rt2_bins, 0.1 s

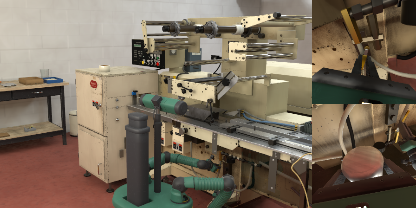R 526 -245 480, 84 7 54, -9 100 1, 96. L 708 -4 504, 94 11 -33, -7 -88 -48, 13. Base. Camera -1600 -1816 1622, 65 73 -20, 75 -66 0

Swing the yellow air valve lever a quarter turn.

0 128 128 128 128 128 128 54 129 130 130 151 126 128 255 128 128 128
